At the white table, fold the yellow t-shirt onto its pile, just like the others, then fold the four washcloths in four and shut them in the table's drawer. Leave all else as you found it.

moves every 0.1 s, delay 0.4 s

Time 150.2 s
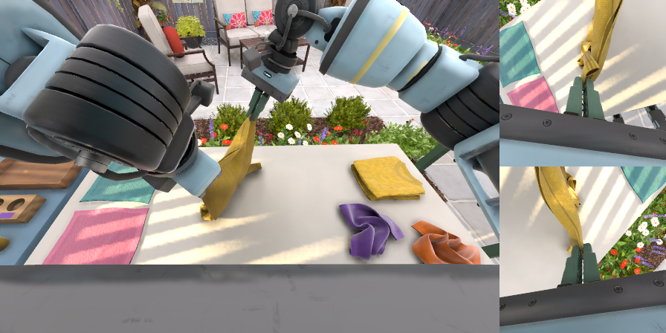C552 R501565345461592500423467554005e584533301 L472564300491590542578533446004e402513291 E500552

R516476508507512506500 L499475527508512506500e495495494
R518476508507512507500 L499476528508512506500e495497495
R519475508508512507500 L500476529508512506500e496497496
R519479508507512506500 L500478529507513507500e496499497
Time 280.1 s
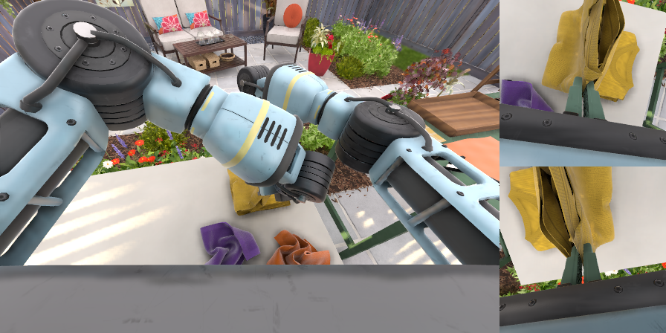C551 R501609353495598481405490470005e552549304 L512608319475584548595511530005e460523298 E500552

hold
hold
hold
hold
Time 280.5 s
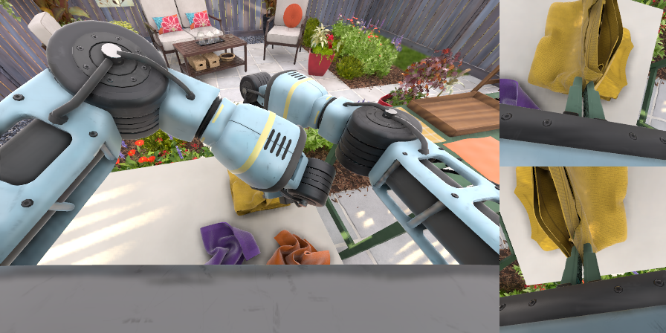C551 R503612354498598481405492470005e552551304 L514611320477584548595508530005e461525299 E500552

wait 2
R506507502500500498500 L507508502501500498500e501512502
R512515504501500496500 L513516504501500496500e502524504
R514519505501500496500 L515519504501500495500e503524503
R514518505502500495500 L514517504502500495500e505518501
R513517504502500495500 L513517503502501495500e503520501
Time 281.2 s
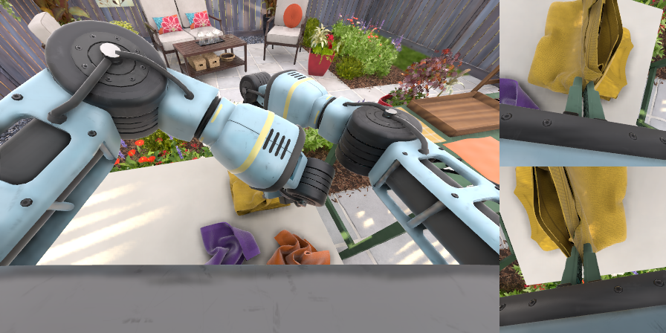C551 R503612354498598482405493470005e552551304 L514611320478585549595508531005e461527299 E500552

R512518503502500496500 L512518503502501495500e500525502
R510517504501500496500 L511517504501500496500e502523500
R510517504501500496500 L510516503501500496500e500522500
R509515503502500496500 L510514502502500495500e498523500
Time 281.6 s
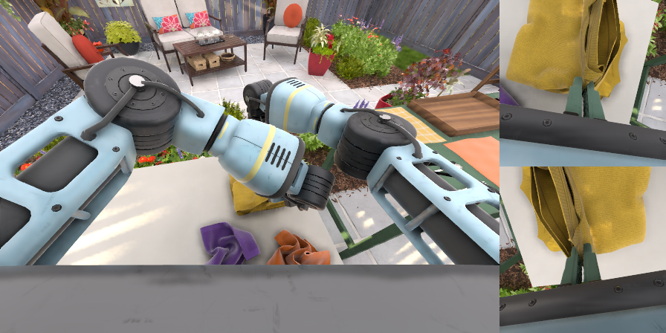C552 R509619356505598483405500470005e552554303 L520619322483585550595501531005e463537300 E500552

R509515502502500496500 L509515502501500496500e499520499
R508512503501500496500 L509512503501500497500
R507511503501500497500 L508511502501500497500
R506510502501500498500 L505509501501500497500
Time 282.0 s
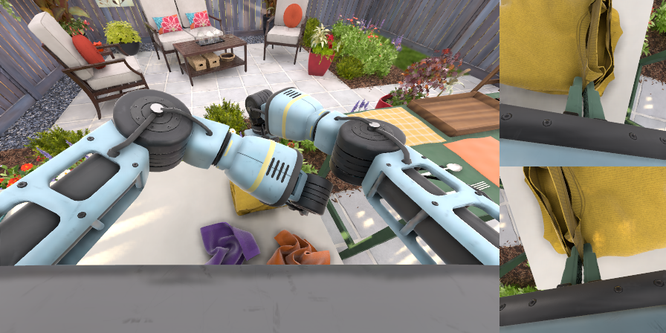C551 R514627357511598485405506470005e550558303 L525627323489585552595494530005e463547300 E500552

R505507502501500498500 L504507501
hold
hold
L502506501499501498500
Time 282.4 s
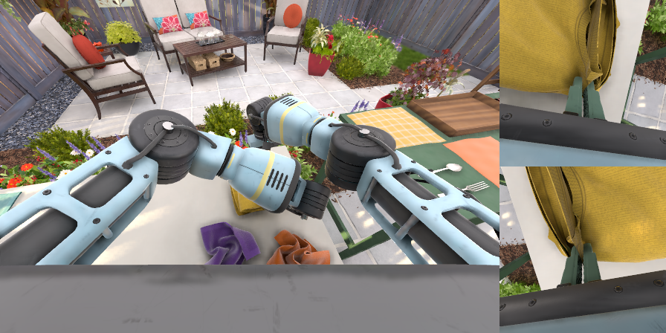C551 R517632359515598487405511470005e548560302 L528632325492584554595489531005e464552299 E500552

hold
hold
hold
hold
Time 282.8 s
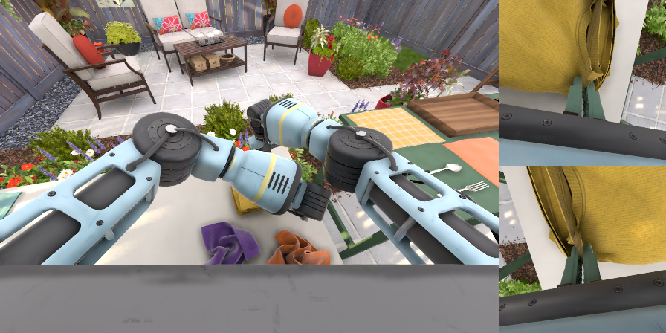C551 R518633359517598488405512470005e548560302 L529632325492584554595489531005e465552300 E500552

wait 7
R502502501500500500510 L502503501499500499510
R501500501499500500513 L501500501499500499513
R503499501 L501500502
R502499500500500500511 L501499502499500500511
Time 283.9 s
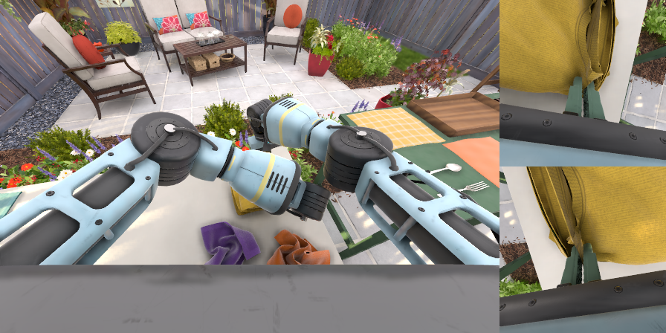C551 R518633359517598488405512470005e548560302 L529632325493584554595488530005e464552300 E500552

R504500501 L504499502
R506500502500500500511 L506500503500500500511
R507500502 L507500502
R506500502500500499510 L506500502500500499510e502506499
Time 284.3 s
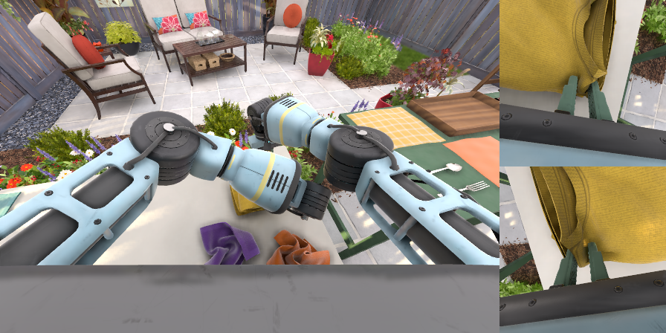C551 R519632359517598487405512470028e549560302 L530631325493584554595488530028e464551299 E500552

R506500502 L506500502e501506499
R506500502500500499511 L505500502500500499511e502504499
R507500502 L506499502501500499500
R506501502 L505500502
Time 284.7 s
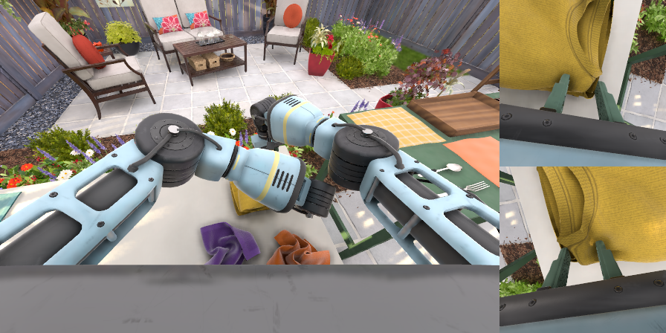C551 R521631360517598487406512470049e550559302 L532631326494584554594488530049e466553298 E500552

R504500501501500499500 L503500502
hold
R500501500
hold
